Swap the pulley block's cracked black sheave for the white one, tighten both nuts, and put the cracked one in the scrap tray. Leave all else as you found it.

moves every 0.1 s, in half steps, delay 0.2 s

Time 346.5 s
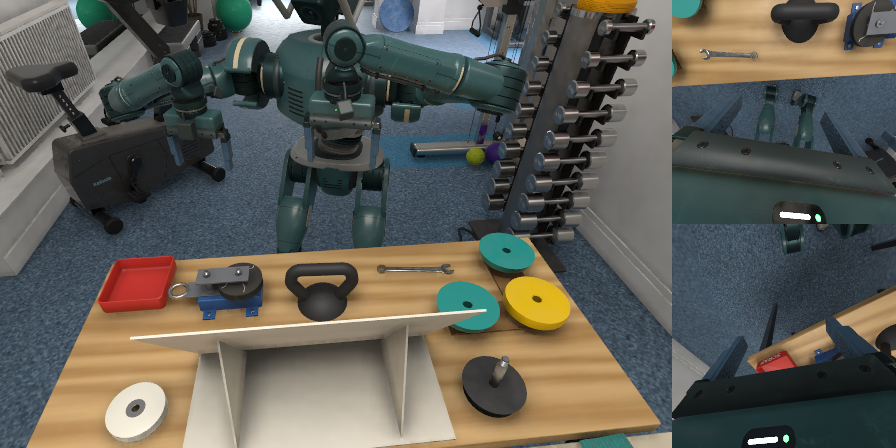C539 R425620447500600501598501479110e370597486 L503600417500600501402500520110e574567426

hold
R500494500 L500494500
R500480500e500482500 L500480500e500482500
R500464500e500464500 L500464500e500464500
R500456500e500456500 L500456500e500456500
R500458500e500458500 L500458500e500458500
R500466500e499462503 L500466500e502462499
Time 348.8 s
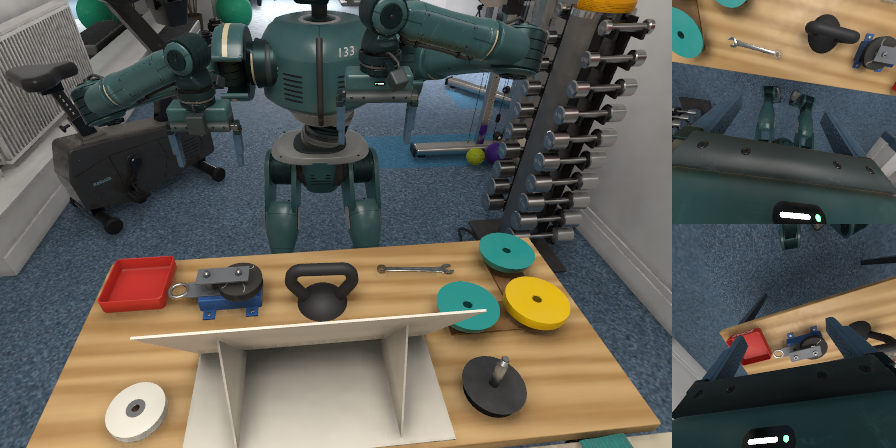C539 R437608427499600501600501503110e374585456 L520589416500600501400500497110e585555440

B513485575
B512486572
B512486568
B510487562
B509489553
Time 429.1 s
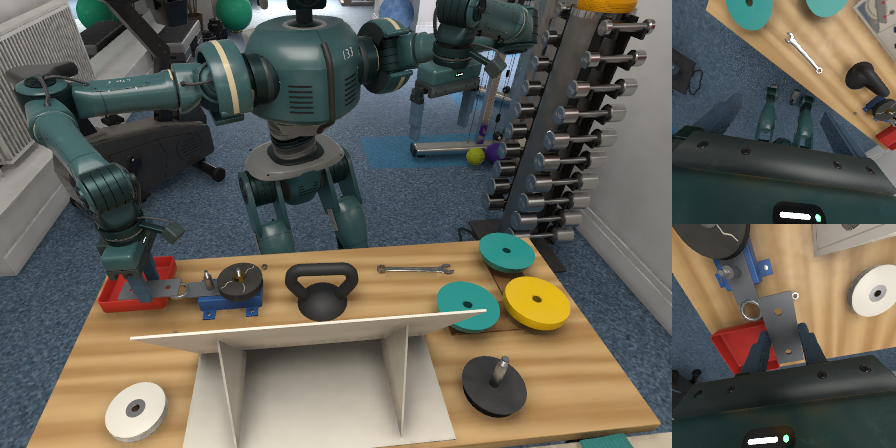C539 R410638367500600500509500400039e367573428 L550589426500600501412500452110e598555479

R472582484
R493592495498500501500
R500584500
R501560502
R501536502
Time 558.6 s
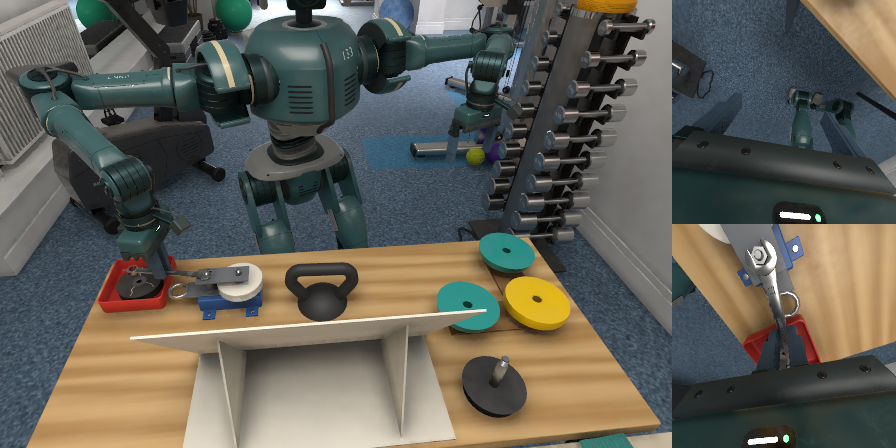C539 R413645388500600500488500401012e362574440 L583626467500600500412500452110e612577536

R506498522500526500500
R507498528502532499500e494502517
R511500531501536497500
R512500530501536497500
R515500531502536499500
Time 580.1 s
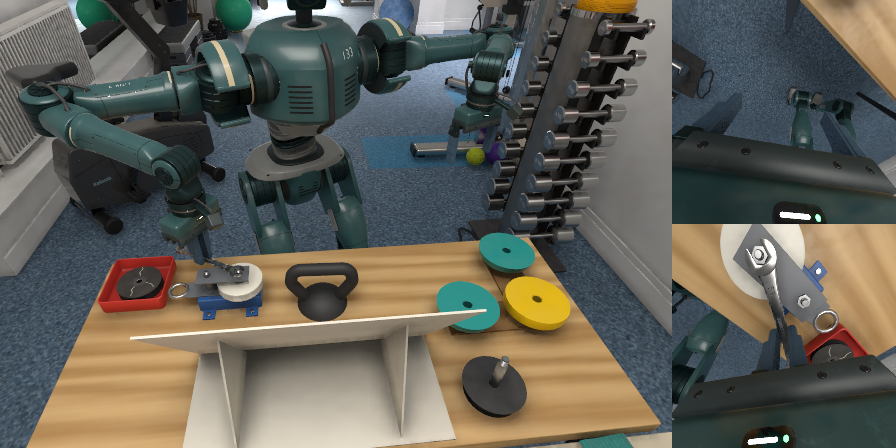C539 R431645397500600500451500413012e365578430 L583626467500600500412500452110e612577536

R504500507500508500500
R505498509500506500500
R507500508500504500500
R508500509502502499500
R509500511502502499500
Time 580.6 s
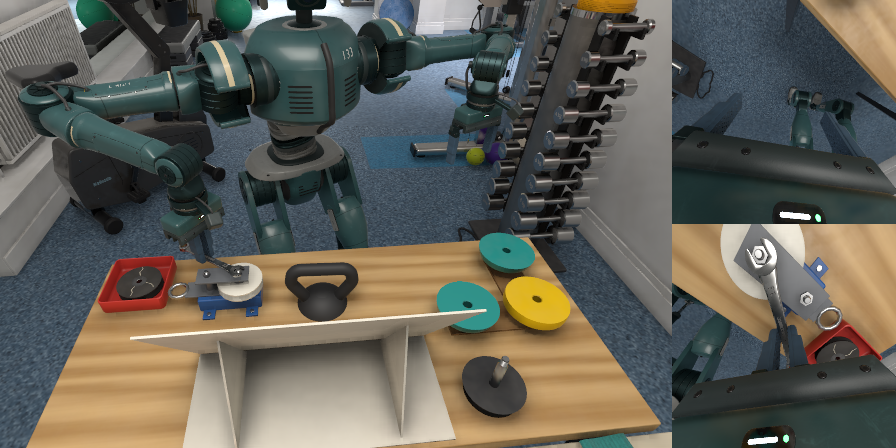C539 R432645398499600500446499416013e365578430 L583626467500600500412500452110e612577536

R511500515
R513500518502504496500
R516500521504508495500
R516500521504508495500
R516502521504506495500
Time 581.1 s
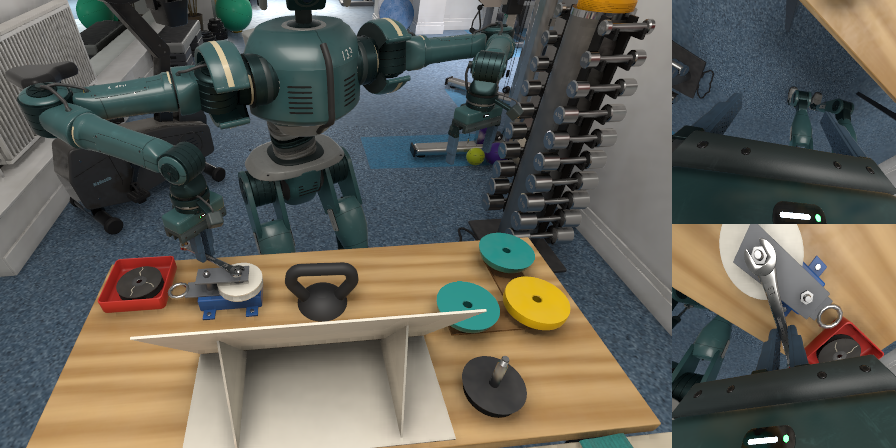C539 R432645399498600498442498418013e365578430 L583626466500600500412500452110e612577536

hold
hold
hold
R515500519505504497500
R519500521505510497500
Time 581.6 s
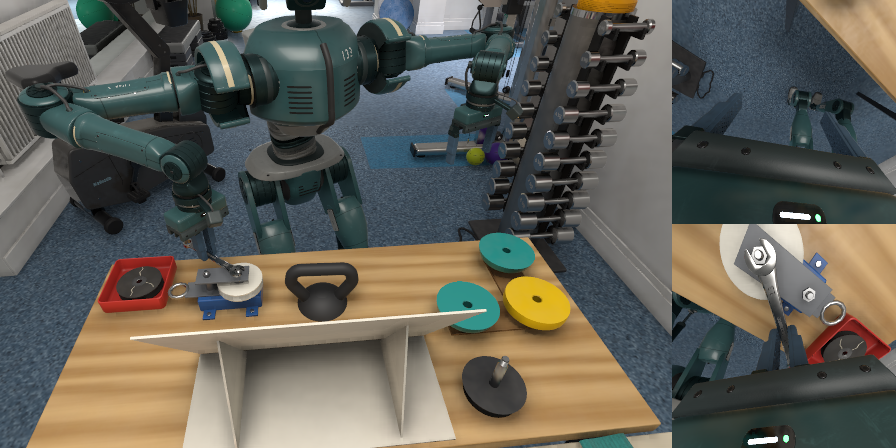C539 R433645400499600498440498420013e365578430 L583626466500600500412500452110e612577536

R519502521504510495500
R518502520504508495500
R518502520506506494500
hold
hold
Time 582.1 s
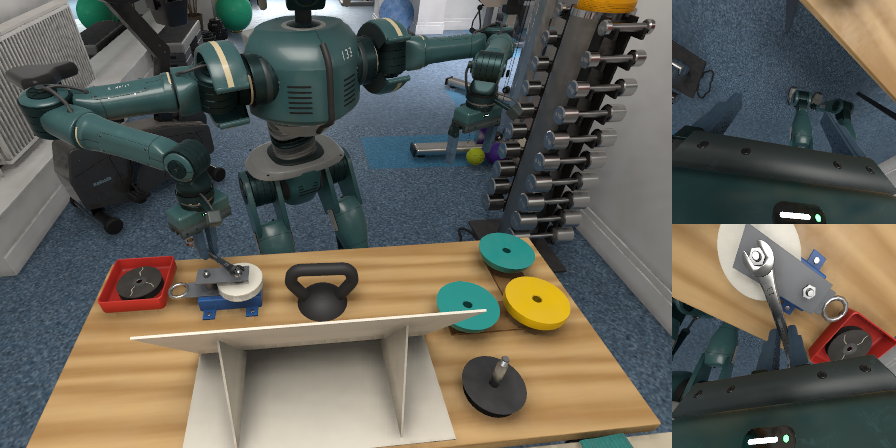C539 R433645400498600497434496425013e366578429 L583625466501600500412501452110e612577536

R512502514506496494500
R507502508506492494500
R503500501506490494500
R497500495505490497500
R497500495502492499500
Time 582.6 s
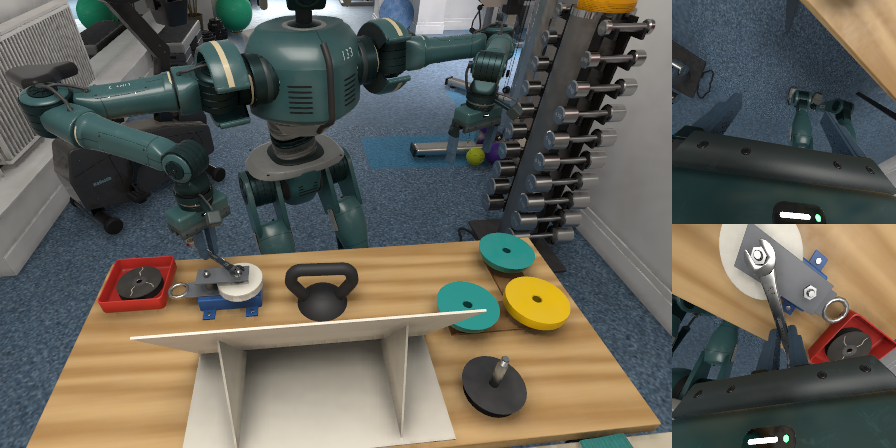C539 R433645400499600499437499422013e365578430 L583626467500600500412500452110e612577536

hold
R496500500
R490498503
R485492506
R485488506
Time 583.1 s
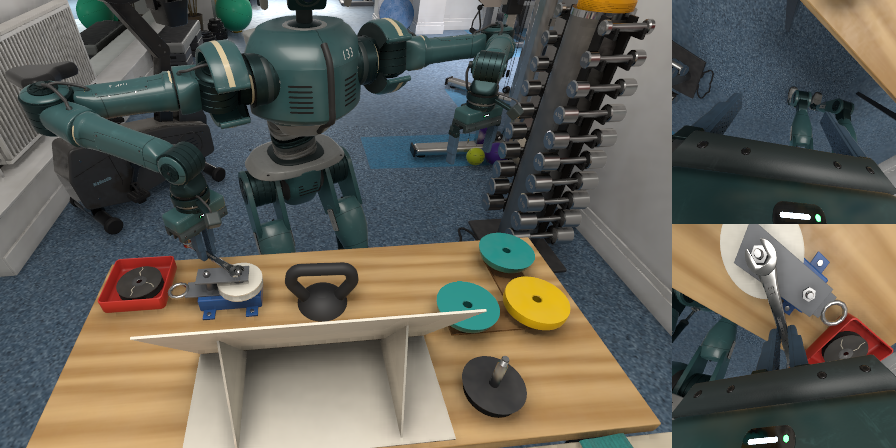C539 R432645400500600500440500420012e365577432 L583626467500600500412500452110e612577536

R489486504
R493484504
R497480502
R503472501e497508502
R516456500500498500500
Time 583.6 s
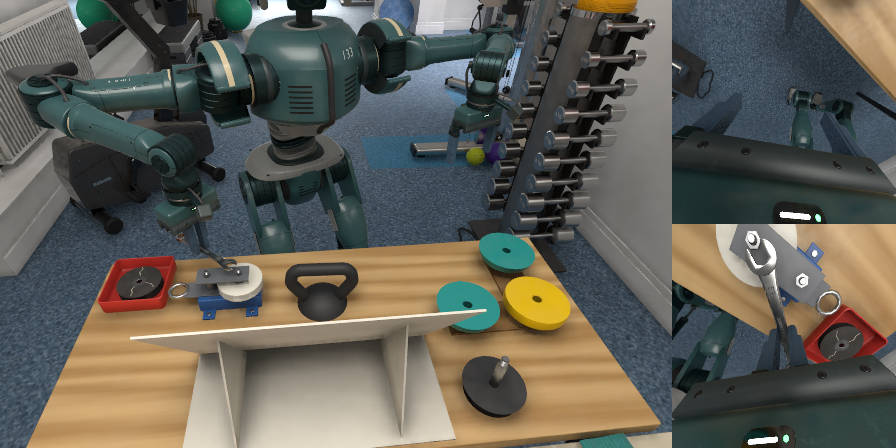C539 R429640401500600500440500420012e363576436 L583626467500600500412500452110e612577536

R535448501500494500500
R566466504500490500500
R593488505502486499500
R601498504502484499500
R603500503500484500500
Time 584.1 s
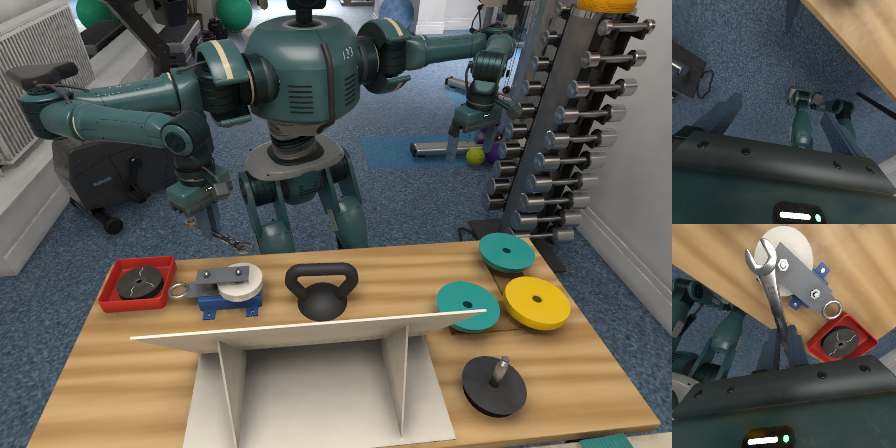C539 R443631402500600500446500416012e370580421 L583626467500600500412500452110e612577536

R603500503500484500500
R604500505500484500500
R602500506499484498500e604512432
R601500504499484498500e608504443
R601498504499484498500
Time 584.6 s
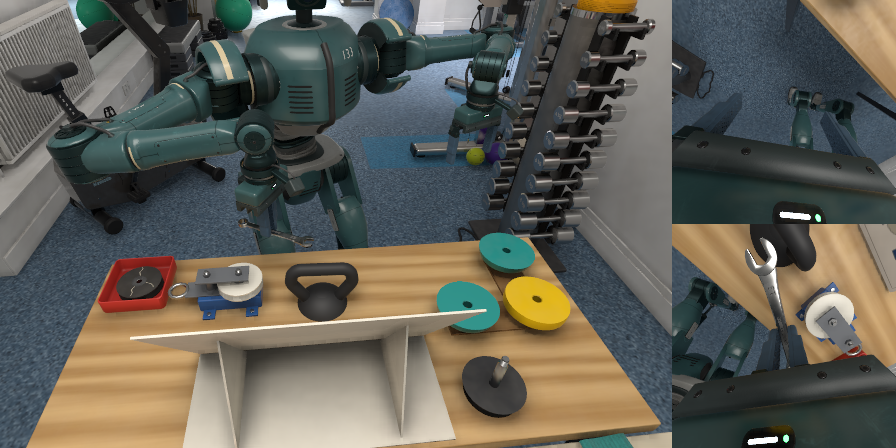C539 R471632403499600500459500409012e397586397 L583626467500600500412500452110e612576536

R604498505499482498500
R603500503500484500500
R601500504500484500500
R601498504499484498500
R601498504499484498500
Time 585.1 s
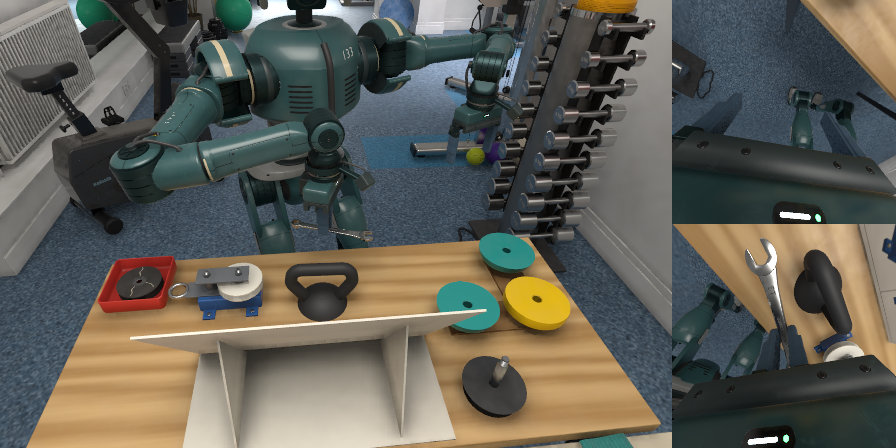C539 R496632404499600501472500404012e421587388 L583626467500600500412500452110e612577536

R601500504499484498500
R603500503499484498500
R602500502499484498500
R598504502499484498500
R582528502499486498500
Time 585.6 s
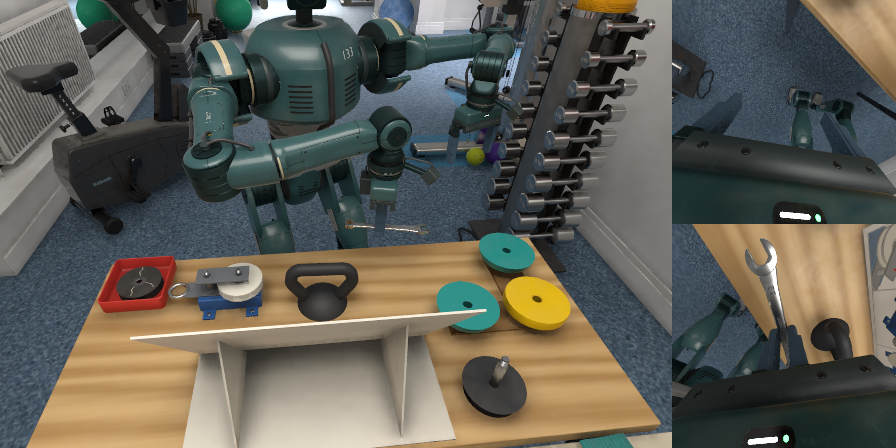C539 R525632405499600501487500401012e450586388 L583626467500600500412500452110e612577536

R560556500499490498500
R529582498
R507596496
R498592497
R499578498
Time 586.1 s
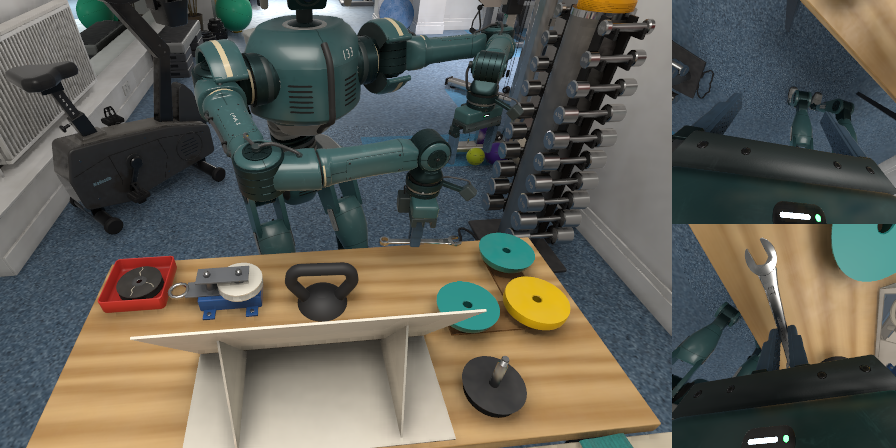C539 R541645406499600500496500400012e467590394 L583626467500600500412500452110e612577536

R500554500
R500534500
R499522498
R499514498
R499508498
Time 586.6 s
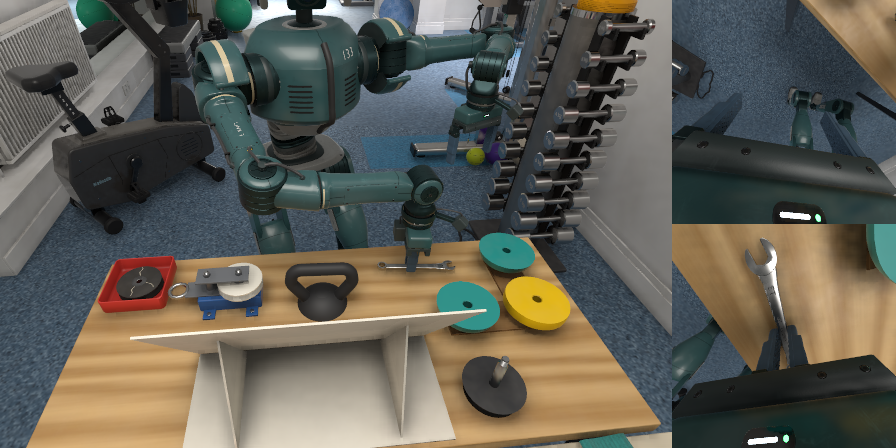C539 R541662406500600500496500400012e467600396 L583626467500600500412500452110e612577536

hold
R500500500499498498500
R500500500
hold
R500502500500500500514
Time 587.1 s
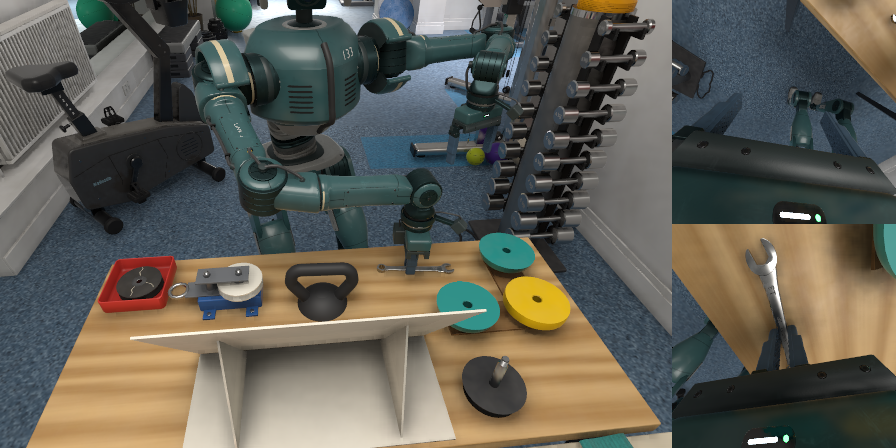C539 R541663406500600500497500400012e467600396 L583626467500600500412500452110e612577536

hold
R500500500
hold
R500498500
R500488500
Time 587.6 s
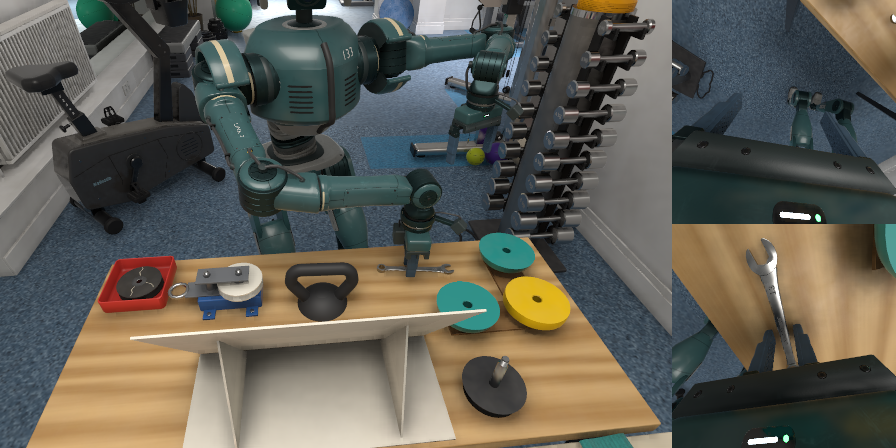C539 R541663406500600500497500400026e467600396 L583626467500600500412500452110e612577536

R500472500
R500448500
R501426502
R500408500
R494398501500500500505
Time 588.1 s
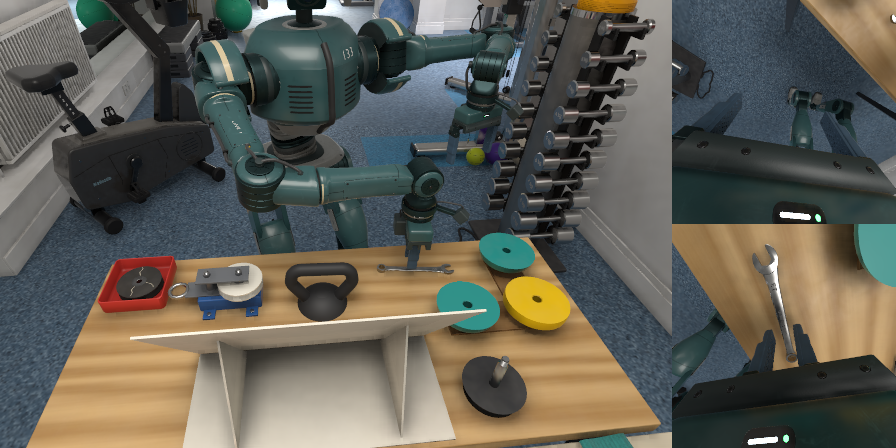C539 R541652405500600500497500400026e467595395 L583626467500600500412500452110e612577536

R477400499
R457410497501500502504
R432436493
R409462490501500502505
R395484489
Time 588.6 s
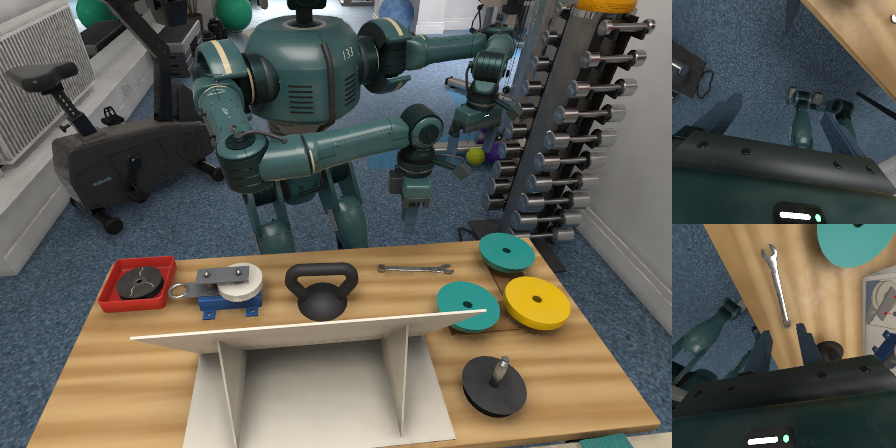C539 R532628405500600499497499400035e459583390 L583626467500600500412500452110e612577536

R392496488502502499506
R393502490
R393504490501500502506
R392504488
R392502488501500502506
